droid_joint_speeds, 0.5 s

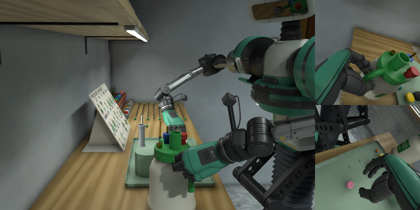R joints 73 78 -90 111 116 -65 -87, 339 -251 81, -1 -1 -100, -30 95 -1, 31, tips 15 24 125, 23 70 125, 6 70 125, -10 40 66, -21 39 60. L joints 7 92 -26 125 111 -17 36, 419 193 180, -5 -81 -58, -98 -6 16, 21, tips 15 -29 125, 24 -65 126, 7 -65 126, -10 -41 65, -21 -39 59. Torso joints 281. Base. Camera 622 859 474, -17 -96 -20, -98 17 1

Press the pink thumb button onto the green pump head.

[-0.05, 0.02, -0.02, -0.04, 0.00, 0.03, -0.08, 0.68, 0.000, 0.000, 0.000, 0.000, 0.000, 0.000, 0.000, 0.000, 0.000, 0.000, 0.000, 0.000, 0.000, 0.000, 0.000, 0.00, 0.00, 0.00, 0.00, -0.01, 0.00, 0.01, 0.78, 0.000, 0.000, 0.000, 0.000, 0.000, 0.000, 0.000, 0.000, 0.000, 0.000, 0.000, 0.000, 0.000, 0.000, 0.000, 0.000, 0.000, 0.000, 0.000]
